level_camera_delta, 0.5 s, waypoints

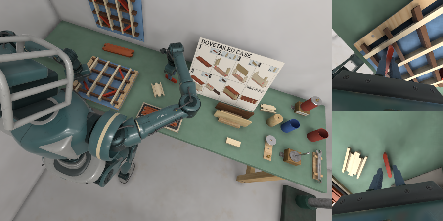R 80 853 612, -1 100 0, 55 0 84, 28. L -401 852 540, 1 100 0, 91 0 42, 11. Base. Camera 1783, 5 91 41, 100 -6 0

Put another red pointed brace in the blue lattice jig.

R500500500500500500500 L500514500500500500489 B500500500
